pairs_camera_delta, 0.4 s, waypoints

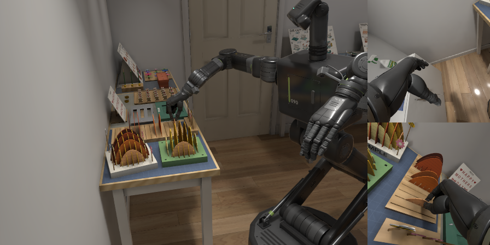R -47 -21 1464, -5 92 39, -100 -2 -8, 0, tips 15 39 125, 16 54 126, 6 43 74, -10 40 66, -21 39 59. L 362 63 803, 6 91 40, 87 -24 43, 96, tips 15 12 123, 21 -106 124, 4 -106 125, -13 -107 122, -28 -104 102. Base. Camera 629, -5 -91 -40

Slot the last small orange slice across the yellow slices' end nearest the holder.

R: position x=-2 y=-26 z=-12 rotation rx=+0.5 ry=+0.4 rz=+0.3 thumb thumb_x=+1 thumb_y=+13 thumb_z=-5 index index_x=+2 index_y=-13 index_z=-5 middle middle_x=+0 middle_y=+0 middle_z=-3 ring ring_x=+0 ring_y=+0 ring_z=-3 little little_x=+1 little_y=+0 little_z=-3 | L: position x=+0 y=+0 z=+0 | base forward=+0 left=+0 turn_left=+0.0
